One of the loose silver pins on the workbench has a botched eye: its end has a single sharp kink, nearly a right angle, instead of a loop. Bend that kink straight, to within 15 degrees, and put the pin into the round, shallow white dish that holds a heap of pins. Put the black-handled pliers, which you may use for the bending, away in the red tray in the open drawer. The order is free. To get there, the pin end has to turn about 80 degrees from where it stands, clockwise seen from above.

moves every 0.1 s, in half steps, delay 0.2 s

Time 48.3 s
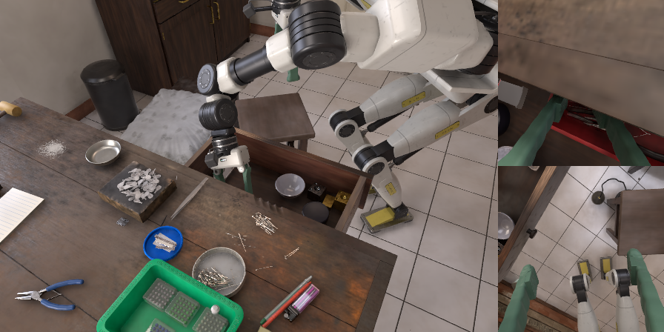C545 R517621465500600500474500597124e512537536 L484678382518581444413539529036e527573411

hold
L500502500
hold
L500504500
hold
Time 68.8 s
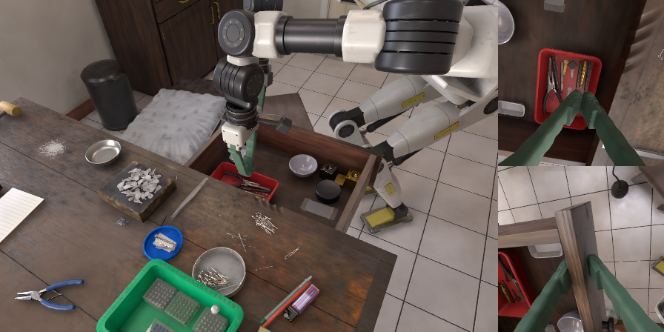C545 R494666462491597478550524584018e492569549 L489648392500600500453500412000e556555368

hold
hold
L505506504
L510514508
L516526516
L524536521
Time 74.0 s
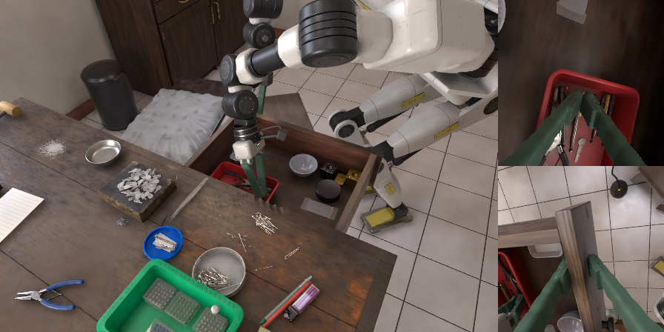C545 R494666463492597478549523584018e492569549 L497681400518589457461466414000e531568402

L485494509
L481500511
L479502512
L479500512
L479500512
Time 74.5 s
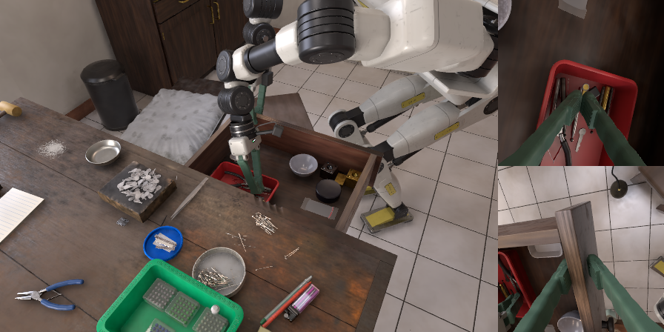C545 R494666463492597478549523584018e492569549 L494680402518589457461466414000e529569406

L481500511
L486502508
L493504504
hold
hold
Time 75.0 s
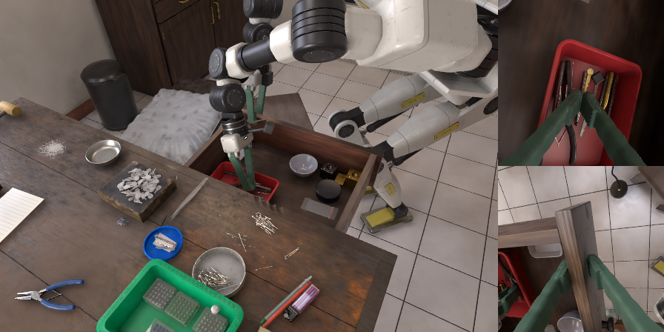C545 R494666463492597478549523584018e492569549 L489680404518589457461466414000e528571410

hold
L501500502
L502500503
L503500505
L501500506
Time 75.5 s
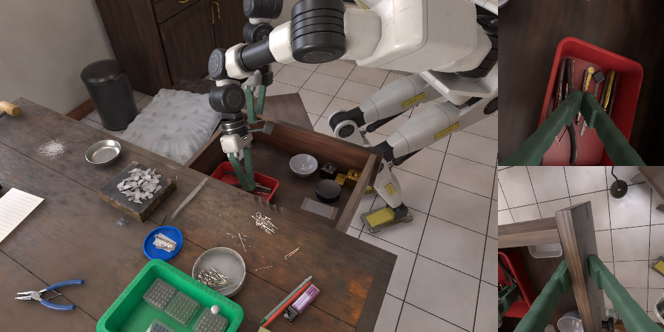C545 R494666463492597478549523584018e492569549 L489680405518589457461466414000e528571410

L501500506
L503500505
L503500505
L503500505
L502500503
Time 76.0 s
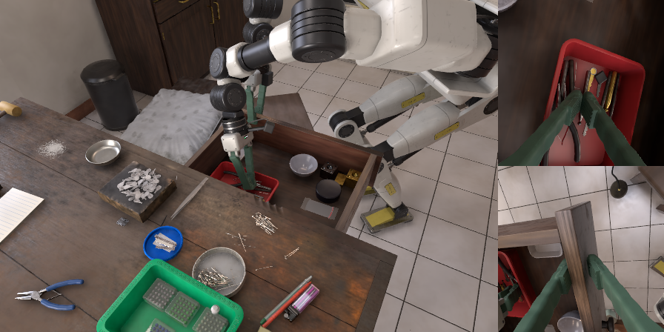C545 R494666463492597478549523584018e492569549 L490680406518589457461466414000e528570411

hold
hold
L499498498
L500496496
L503490489
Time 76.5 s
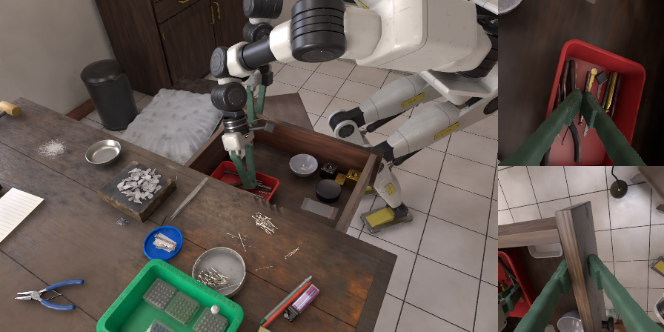C545 R494666463492597478549523584018e492569549 L490680406518589457461466414000e528570411

L506484487
L512482488502500499500
L514484489508502498500
L515490491518502499500
L518498494525502499510
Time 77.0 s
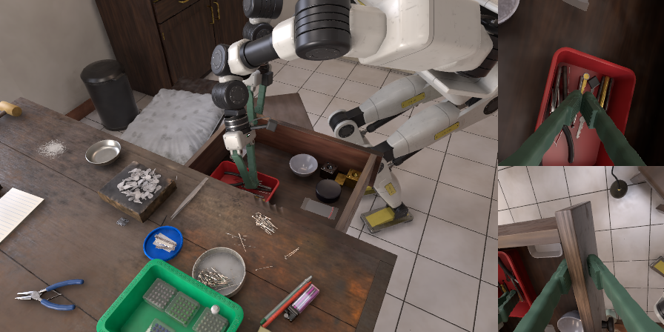C545 R494666463492597478549523584018e492569549 L492676403518589459461469414000e530567406

L517502497530504499506
L515500498531504498507
L515500498531504498500
L517502497532504500500
L517504497532502500500
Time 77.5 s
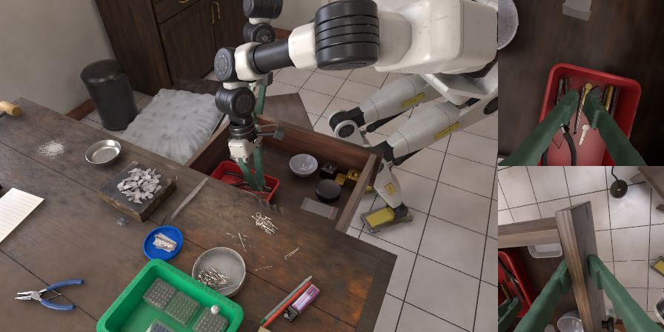C545 R494666463492597478549523584018e492569549 L497676402518597483457492410002e538564387

L517502497530502499500
L512502497524502497500
L509500499518502499500
L504500500
hold
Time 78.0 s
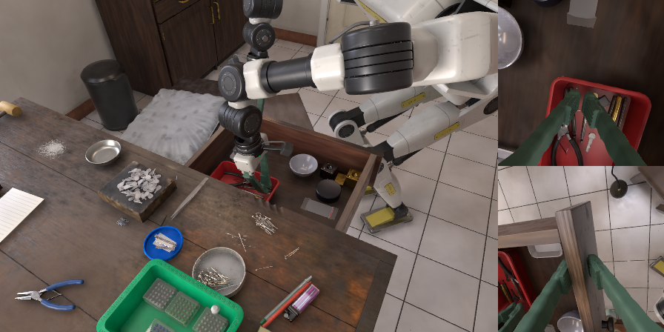C545 R494666463492597478549523584018e492569549 L500677402519598506455514412004e546567372

L500500500502500499500
hold
L500500500500500500500
hold
L496502505500498500500
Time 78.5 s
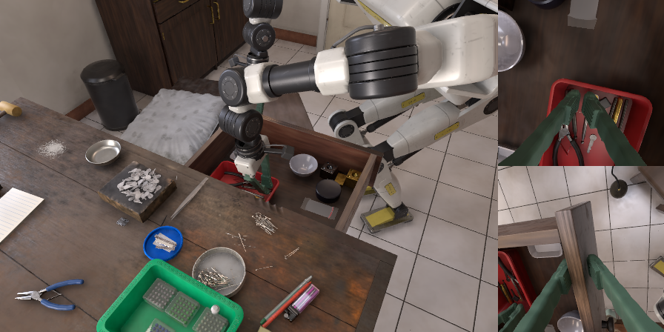C545 R494666463492597478549523584018e492569549 L501677402520598507455516412004e547567372

L492506510503494498500
L488508514505492497500
L487510517505492497500
L488508514503492498500
L491506512503494498500
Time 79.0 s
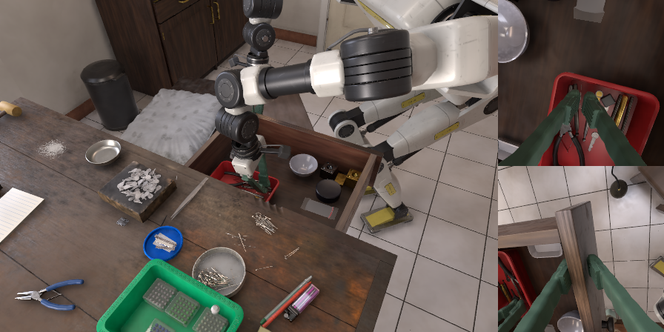C545 R494666463492597478549523584018e492569549 L498679405521597512461519410004e545570373

L494504506
hold
L500500500
hold
L500500500
L500502500
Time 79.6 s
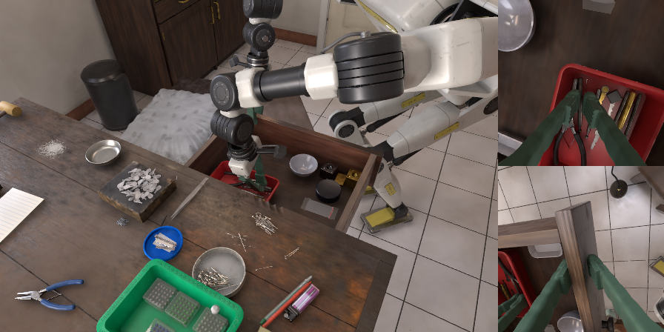C545 R494666463492597478549523584018e492569549 L497679406522597513462521410004e543571375

L500506500
L500508500
L500510500
L500510500
L500508500
L500508500
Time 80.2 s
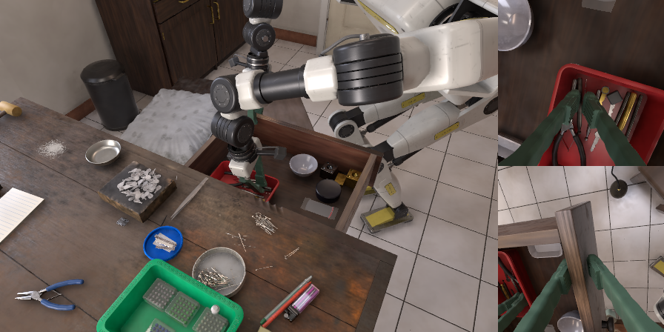C545 R494666463492597478549523584018e492569549 L497681406522597513462521410004e543572375

L500506500
L500504500
L500506500
hold
hold
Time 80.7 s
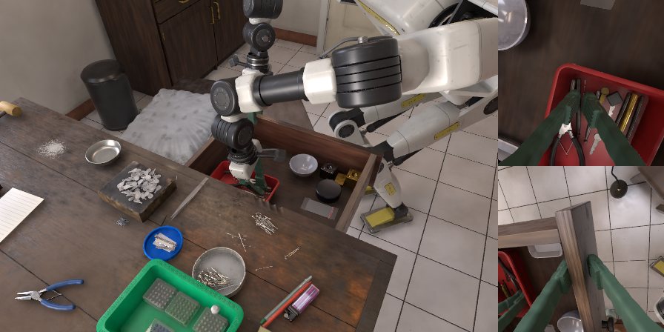C545 R494666463492597478549523584018e492569549 L497682406521597513462521410004e543573375

hold
hold
L502506499
hold
hold
L502506499500500500500
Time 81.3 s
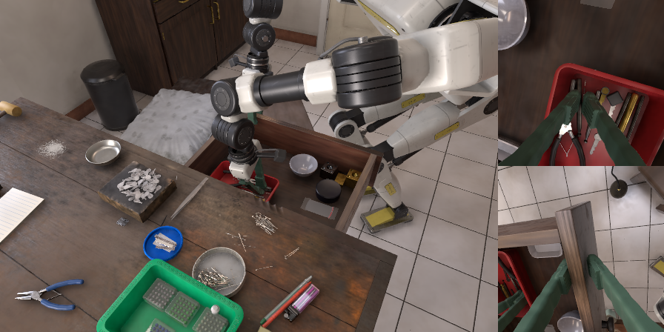C545 R494666463492597478549523584018e492569549 L497683406521597513462521410004e543573374

L502506499500502500500
L502506499500506500500
L502506499502506499500
L502506499503506501500
hold
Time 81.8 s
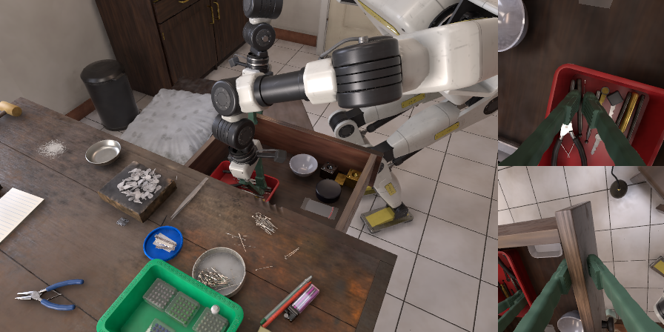C545 R494666463492597478549523584018e492569549 L497683406521597513459521411003e543573374

L502506499500504500500
hold
hold
hold
hold
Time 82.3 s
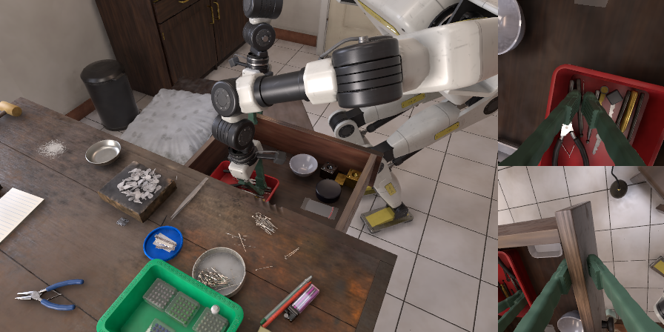C545 R494666463492597478549523584018e492569549 L497683406521597513457521412003e543573374

hold
hold
L501502502
L501500502
L500498500502498499500
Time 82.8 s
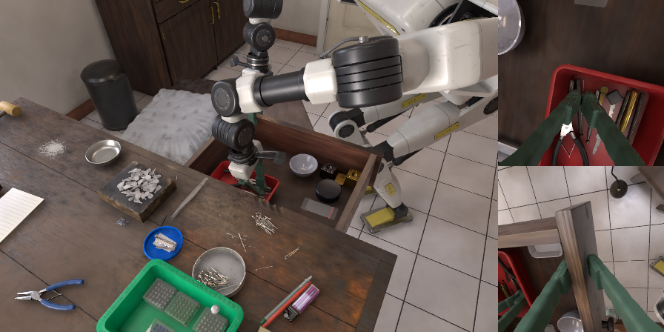C545 R494666463492597478549523584018e492569549 L497683406521597513457521412002e543573374

L502498499502494496500
L502498499506492494500
L501500502506490494500
L501500502506490494500
L501500502506492494500
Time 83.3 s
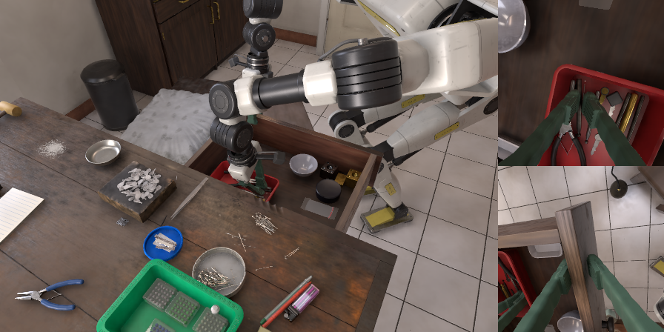C545 R494666463492597478549523584018e492569549 L497682406523596518463526411004e543574374

L500500500
hold
hold
L500502500
L500504500
L500506500
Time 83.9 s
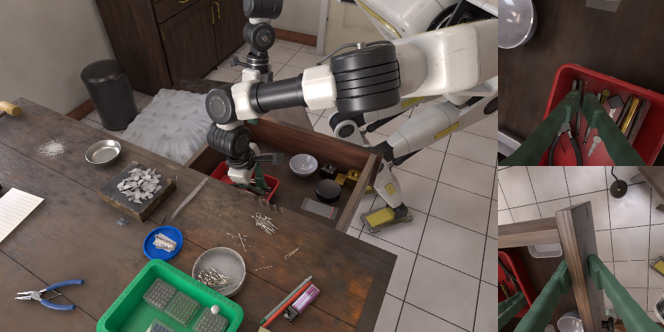C545 R494666463492597478549523584018e492569549 L497682406525594521467529410004e543575374

L500506500
L500506500
hold
hold
L503508501
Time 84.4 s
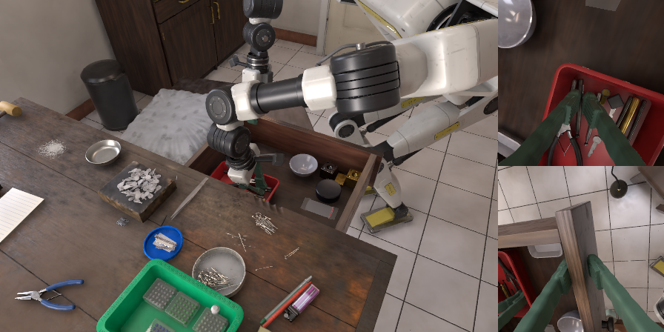C545 R494666463492597478549523584018e492569549 L497683406525595521467529410004e543576374

L503508501500500500495
hold
hold
hold
hold
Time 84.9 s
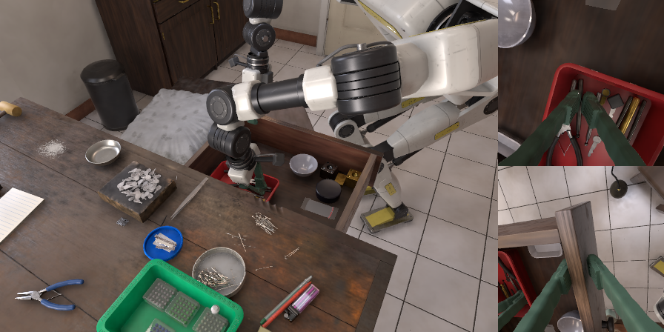C545 R494666463492597478549523584018e492569549 L497683406524595521467529410002e543576374

hold
L502502499
L502496499
L500486500499500498500
L501478502
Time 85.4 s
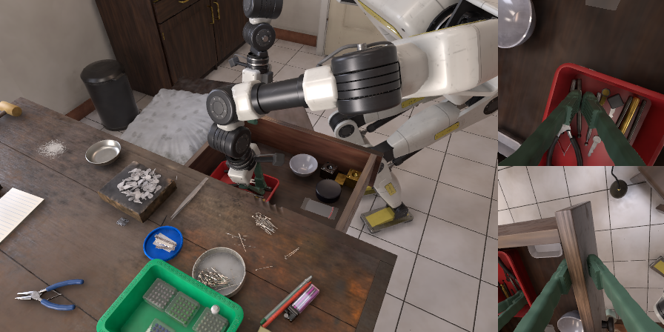C545 R494666463492597478549523584018e492569549 L497682406525595521467529410001e543575374

L501478502
L499474498
L500478500
hold
hold
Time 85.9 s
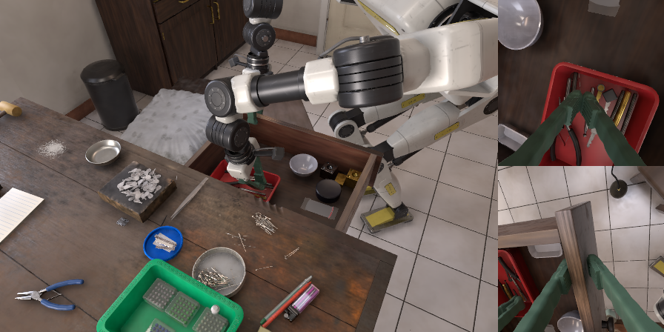C545 R494666463492597478549523584018e492569549 L497676406525595521467529410000e544572374

hold
R500500500500500500500 L500500500500500500518
hold
hold
hold
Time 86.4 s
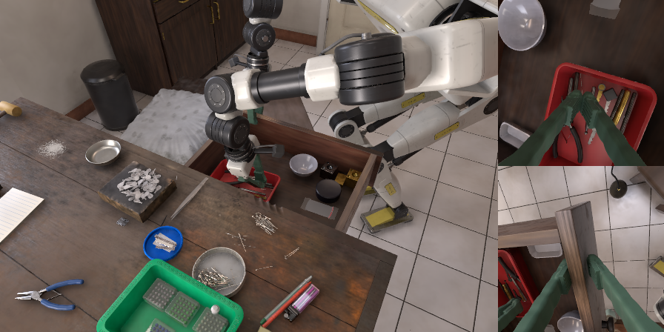C545 R494666463492597478550523584018e492569549 L497676406525595521467529410008e544571374

hold
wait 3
L504502500493500500497
L506506499485500502492
L511508498474500504500
L515510498467500503490
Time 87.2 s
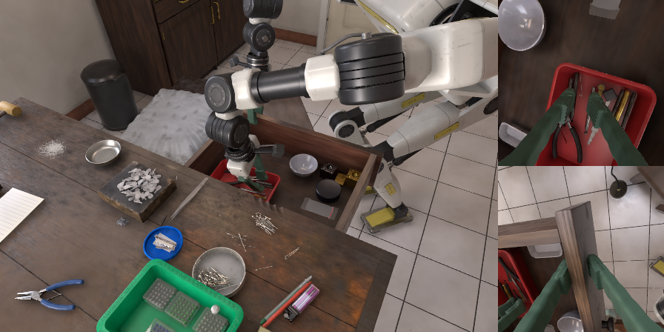C545 R494666463492597478550523584018e492569549 L498676406525596516467524409017e543571375

L516512500463502504500
L515512498463502504495
L512512497470500504500
L508514498478500502500
L506514499488500500500
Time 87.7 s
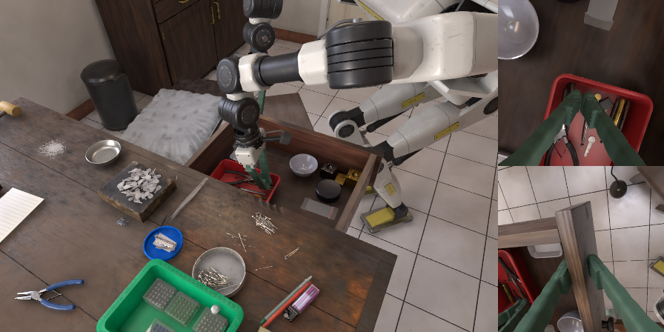C545 R494666463492597478550523584018e492569549 L501679406521597488466496406000e539568383

L503512501496500500500
hold
hold
hold
L500504500
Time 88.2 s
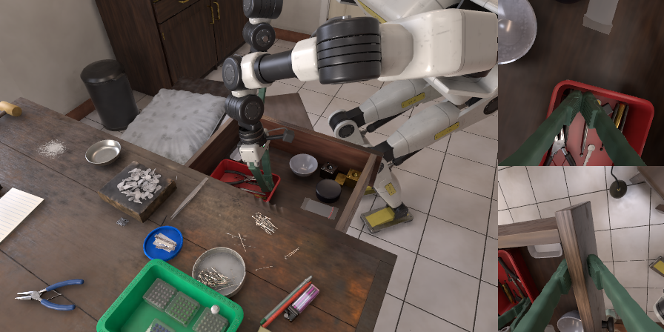C545 R494666463492597478550523584018e492569549 L502682405521596480466488407000e537569386

L500506500
L500508500
hold
L497508502
L494508501
L492508502
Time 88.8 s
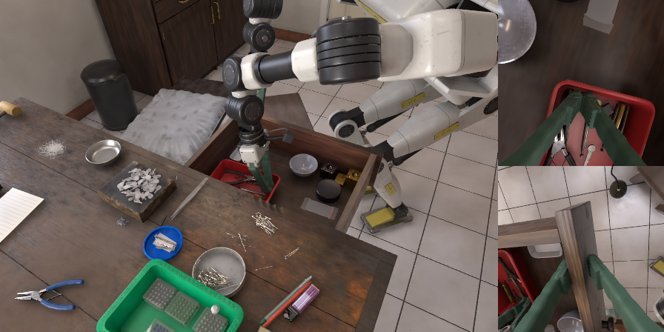C545 R494666463492597478550523584018e492569549 L502682405521596480466488407000e537570386

L491508501
L491508501
L494508501
hold
L497508499
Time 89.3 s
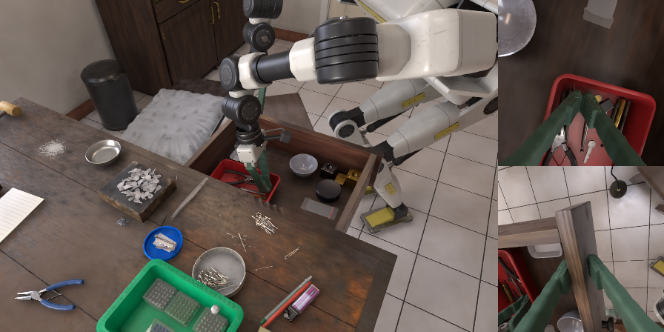C545 R494666463492597478550523584018e492569549 L500682406521596481466488407000e536570387

hold
hold
L499502498
L499496498497500499500
L502492496490502499500
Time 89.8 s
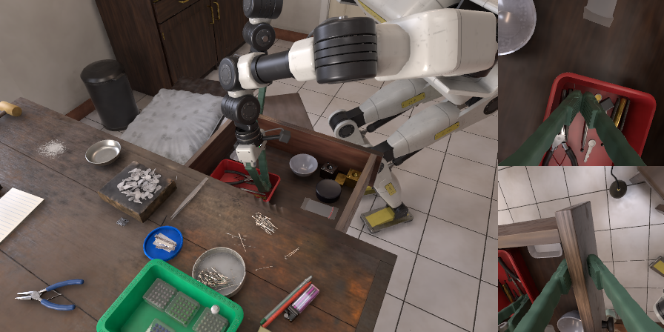C545 R494666463492597478550523584018e492569549 L500682406521596481466489407000e536570387

L505490497480506498500e483486545
L510494497470510497500e473478576
L510496494467510496500e472480586
L508498493473508497500
L506498494480506498500
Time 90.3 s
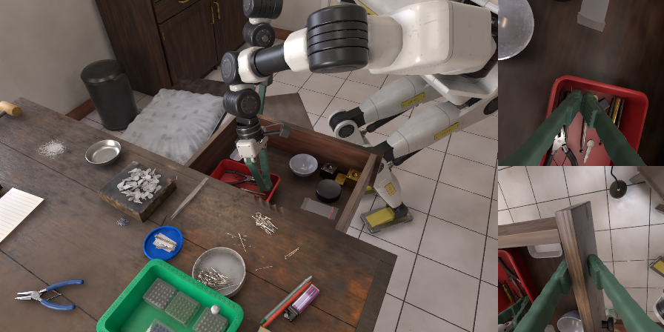C545 R494666463492597478550523584018e492569548 L502681404521590461460472413000e532566401

L503500498487504498500
hold
hold
hold
L502502499
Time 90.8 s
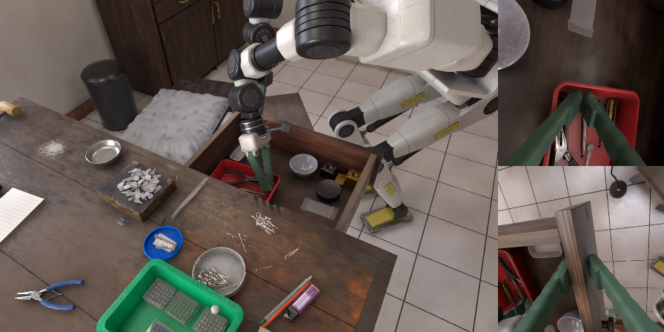C545 R494666463492597478550523584018e492569549 L503680404520585452457464417000e529567408

L501506497
L501508497
L502510499
L502508499
L502506499
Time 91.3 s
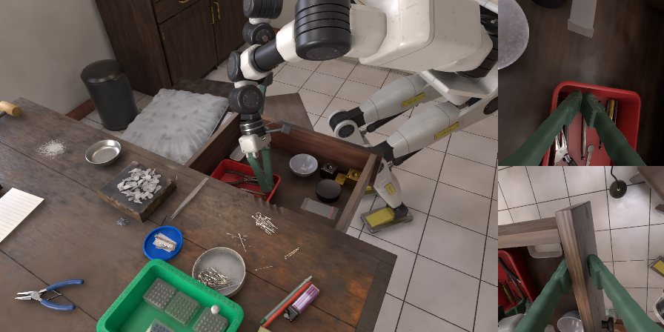C545 R494666463492597479550523584018e492569549 L503682404520585452457464417000e529568408

hold
hold
L500502500
L498498501
L496492500499498503500
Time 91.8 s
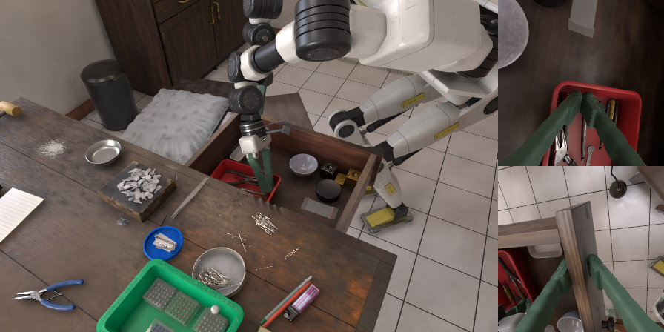C545 R494666463492597479550523584018e492569549 L503682403521585452457464417000e529568407

L494486501499492505500
L496488500499486510500
L496492500499480514500e507486491
L497496499499474517500e507480496
L498496501498470520500
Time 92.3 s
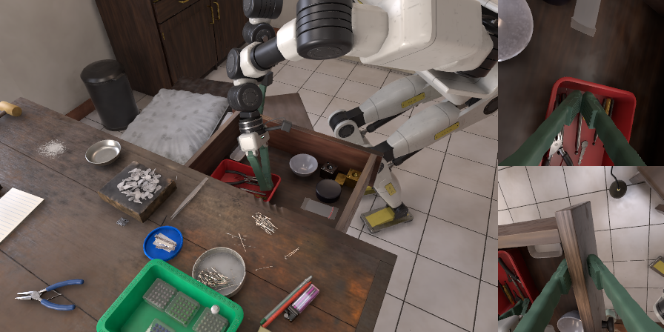C545 R494666463492597479550523584018e492569549 L501679404519586453468460414000e530566406

L498498501498470520500
L496496500498470520500
L497500499498470520500
L497500499498470520500
L498498501498472520500
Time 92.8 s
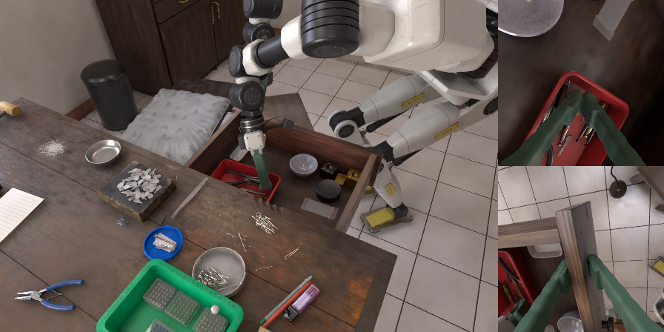C545 R494666463492597479550523584018e492569549 L501679404515589456501456410000e532564402

L498498501498472520500e506494487
L497498499498470520500
L499498498498470520500
L500500500496470521500
L498500501496472521500
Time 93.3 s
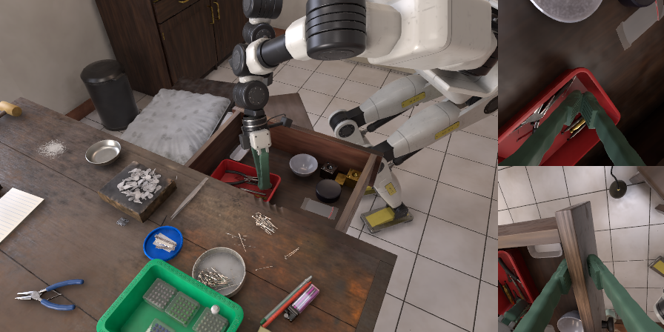C545 R494666463492597479550523584018e492569548 L500678404510590458534457416000e533564398

L500500500496472521500
L502502499496472521500
L502502499496472521500
L503502501496472521500e502488508
L502502499496472521500e502478515
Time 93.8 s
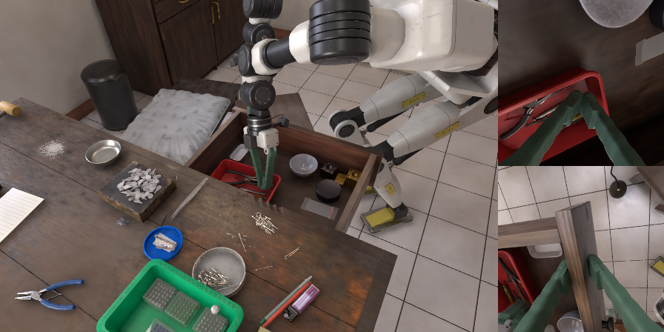C545 R494666463492597479550523584018e492569549 L500678404504590457563464431000e534565395

L500500500496472521500
L502500499496470521500
L502502499496470521500
L503502501495472519500
L503504501495474519500
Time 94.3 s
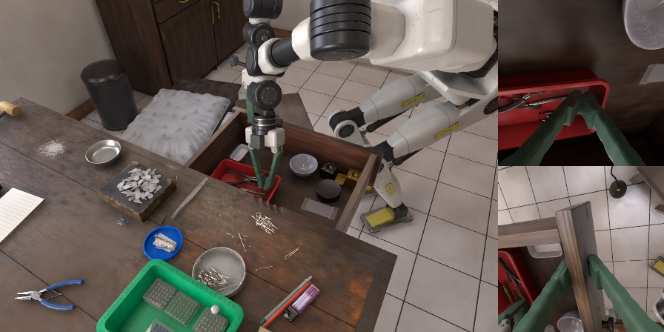C545 R494666463492597479550522584018e492569549 L501679403497588453587479455000e534563396

L503506498498478515500
L503508498497484511500
L503506498499492505500
L502506499499498503500
hold
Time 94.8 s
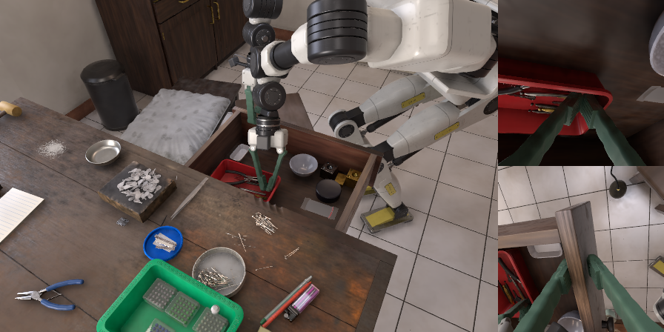C545 R494666463492597479550522584018e492569549 L502680403495587451594487469000e533565397

hold
hold
L501502502
L500504504
L500506504
L501506502
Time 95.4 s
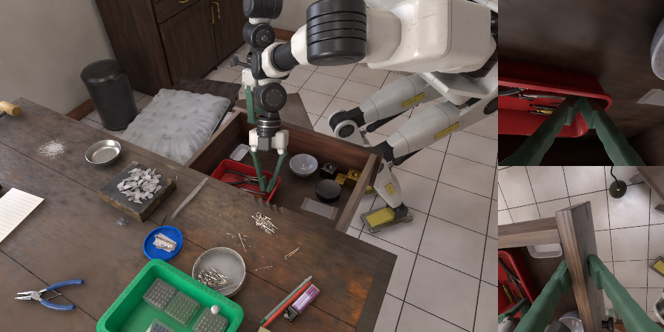C545 R494666463492597479550522584018e492569549 L502681403495587451594488469000e533566397

L500506500e499498505
L500506500
hold
hold
hold
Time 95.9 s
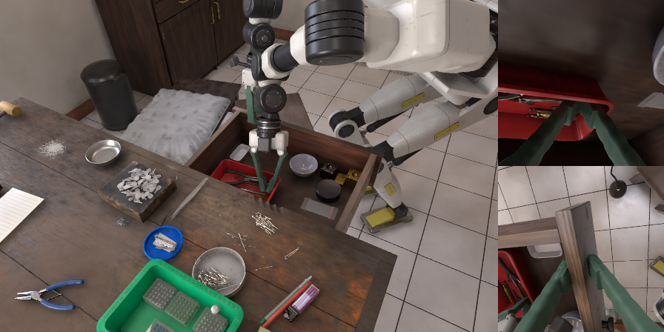C545 R494666463492597479550522584018e492569548 L502682404495587451594488469000e533566398

hold
L501502497
L500502496
hold
L500502496
hold
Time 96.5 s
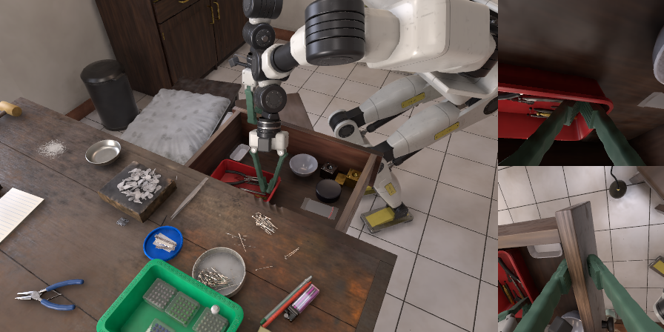C545 R494666463492597479550522584018e492569549 L502682403495587451594488469000e533566397

hold
L499502498
hold
hold
hold
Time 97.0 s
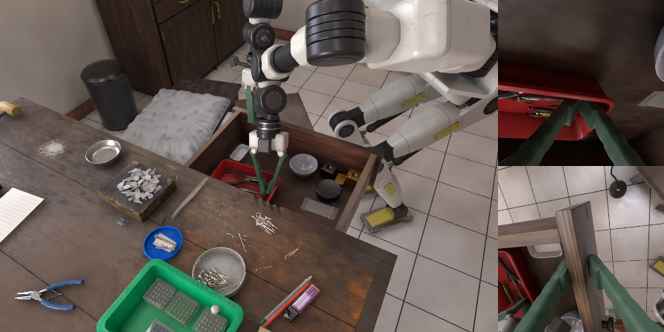C545 R494666463492597479550522584018e492569549 L502682403495587451594488469000e533566397

hold
L498502501
L495500503
L493500504
L490502503
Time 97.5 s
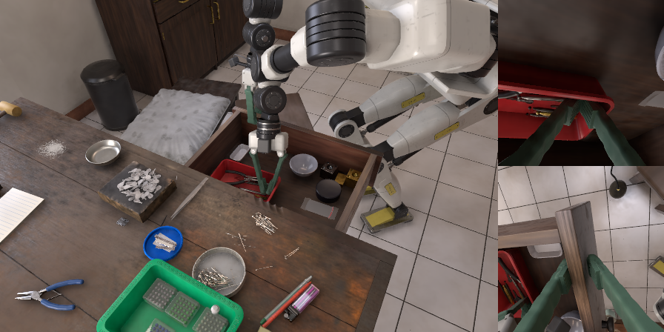C545 R494666463492597479550522584018e492569549 L501682403495587451594488469000e533566397

L489500502
L489500502
L490500503
L492500502
L494500501
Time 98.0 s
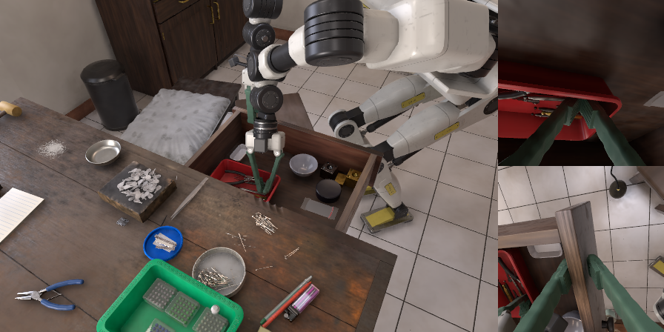C545 R494666463492597479550522584018e492569549 L499682403495587451594488469000e532567399

hold
hold
hold
L498500501
L497500502
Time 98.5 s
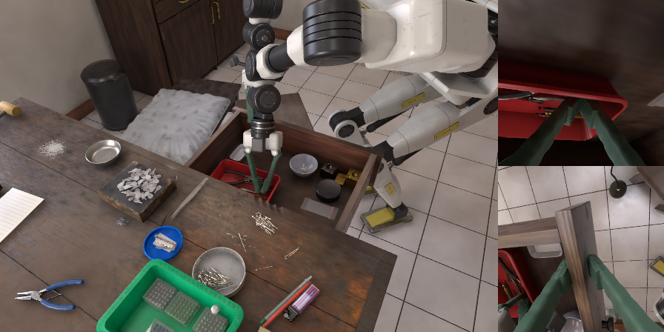C545 R494666463492597479550522584018e492569549 L498682404495587451594488469000e532567399

L492500502
L490500503
L490500503
L490500503
L490500503
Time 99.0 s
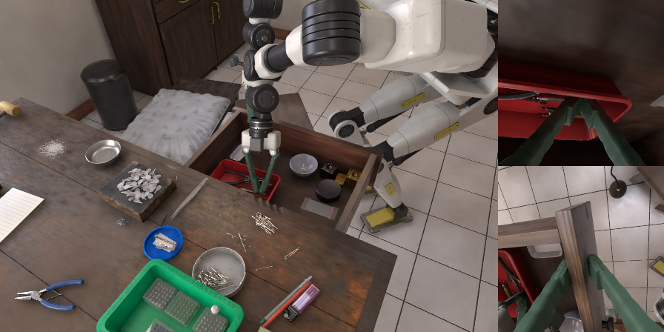C545 R494666463492597479550522584018e492569549 L496682404495587451594488469000e531567400

L490500503
L494498501
L497494499
L501488497501496502500
L503484498504490502500
